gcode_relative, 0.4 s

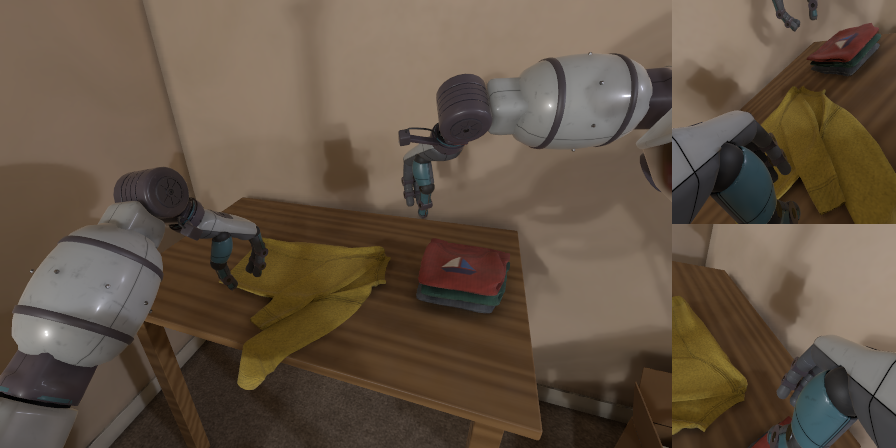R 768 -123 211, 0 0 -100, 99 -15 0, 36, tips 21 30 153, 30 87 155, 6 86 154. L 767 277 122, 1 1 -100, -56 83 0, 36, tips 21 -30 153, 30 -86 155, 6 -86 154. Base. Camera 139 238 551, 85 -23 -48, -29 -96 -5

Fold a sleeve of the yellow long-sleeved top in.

T1 G91 G1 X-7.0 Y-2.6 Z2.4 A0.2 B0.0 C0.9 S36.6
T2 G91 G1 X-15.2 Y3.3 Z-5.7 A0.1 B0.2 C-1.1 S36.2
